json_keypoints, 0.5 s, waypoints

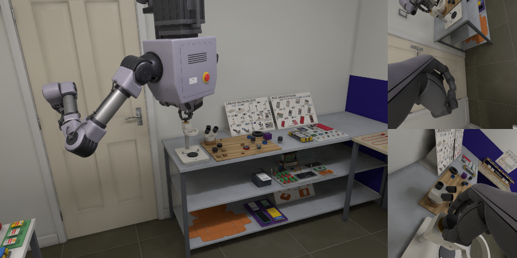R 479 -530 1038, 1 0 -100, -55 -84 0, 32, tips 14 22 124, 22 69 125, 5 70 125, -12 43 56, -28 40 51. L 459 350 1212, 34 25 -90, -10 97 23, 0, tips 15 -40 108, 21 -51 109, 5 -44 68, -12 -41 61, -27 -38 55. Base. Camera -845 940 1639, 61 -72 -33, -77 -63 -5
{"right": {"points": [477.4, -530.0, 1158.4, 493.2, -508.4, 1038.5, 464.4, -552.2, 1038.3], "thumb": [14.3, 22.1, 124.2], "index": [22.5, 69.3, 124.9], "middle": [5.0, 69.6, 125.5], "ring": [-11.8, 42.7, 55.5], "little": [-27.8, 40.3, 50.7]}, "left": {"points": [418.0, 319.7, 1320.5, 458.2, 359.7, 1214.2, 460.2, 340.3, 1209.6], "thumb": [15.1, -40.4, 107.9], "index": [21.2, -50.6, 109.3], "middle": [5.0, -43.6, 68.1], "ring": [-11.5, -41.1, 60.8], "little": [-27.3, -38.4, 55.2]}, "base": [0.0, 0.0, 0.000]}

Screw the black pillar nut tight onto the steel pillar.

{"right": {"points": [477.8, -528.5, 1157.4, 467.8, -498.2, 1037.3, 490.7, -558.3, 1037.5], "thumb": [14.3, 17.1, 124.2], "index": [23.5, 75.7, 124.9], "middle": [5.0, 77.0, 124.6], "ring": [-11.7, 40.1, 63.9], "little": [-26.7, 38.0, 57.3]}, "left": {"points": [417.9, 319.8, 1320.4, 458.0, 359.8, 1214.2, 460.1, 340.4, 1209.5], "thumb": [15.9, -41.6, 107.3], "index": [21.1, -49.4, 108.5], "middle": [5.0, -43.5, 68.6], "ring": [-11.4, -41.2, 61.3], "little": [-27.1, -38.5, 55.1]}, "base": [0.0, -0.2, 0.000]}
